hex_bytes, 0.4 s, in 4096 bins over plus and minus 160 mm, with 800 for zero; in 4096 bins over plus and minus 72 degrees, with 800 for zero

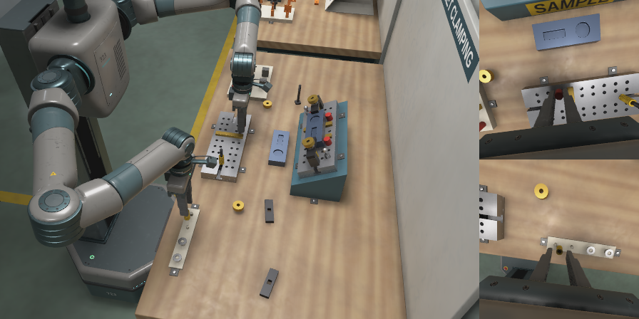R -150 1018 784, 0 100 1, -17 1 -99, 35. L 17 1028 1153, 0 100 0, -18 0 -98, 20. Base. Camera 1936, 1 72 69, 100 -1 0

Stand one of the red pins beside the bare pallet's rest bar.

800800800800800800B9A7FC80282F800800800FF3800800800
